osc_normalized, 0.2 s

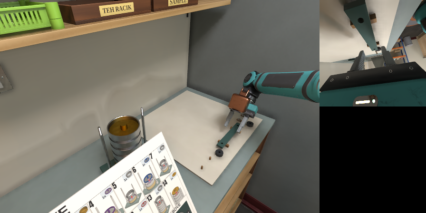R 617 -178 868, -17 69 -70, -97 -24 0, 48. Base. Camera 252 413 1407, 71 -43 -56, -54 -84 -3

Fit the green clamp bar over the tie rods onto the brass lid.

[-0.004, 0.005, -0.052, 0.007, 0.002, 0.007, 0.12, 0.000, 0.000, 0.000]
